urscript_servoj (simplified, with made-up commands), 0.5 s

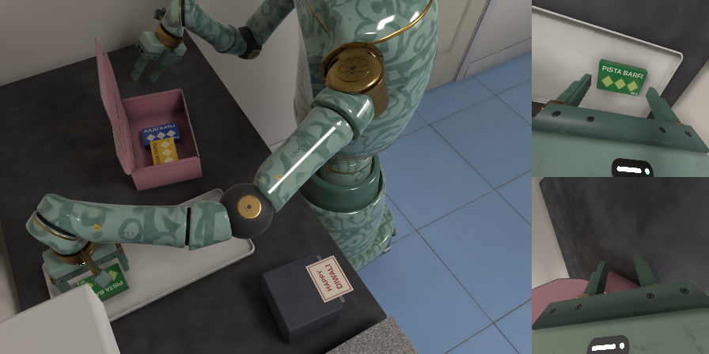R joints 41 2 -29 117 58 -138 -35, 541 -78 67, 59 11 -80, -67 -48 -56, 46. L joints 82 46 -54 55 109 -123 -20, 602 467 52, 1 0 -100, 91 42 1, 97. Torso joints 265. Base. Camera 319 861 880, -6 -59 -81, -100 9 0
right: servoj([0.7235, 0.0356, -0.5139, 2.0449, 1.0085, -2.4146, -0.6094])
right: rq_move(148)
left: servoj([1.4276, 0.8091, -0.9447, 0.9532, 1.9039, -2.1419, -0.3554])
left: rq_move(30)
set_torso([0.265])
set_base([0.000, 0.000, 0.0000])

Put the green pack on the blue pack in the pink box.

right: servoj([0.7242, 0.0355, -0.5143, 2.0433, 1.0081, -2.4137, -0.6098])
left: servoj([1.3913, 0.7950, -0.9383, 0.9283, 1.8525, -2.0778, -0.3965])
set_base([0.000, 0.000, -0.0001])
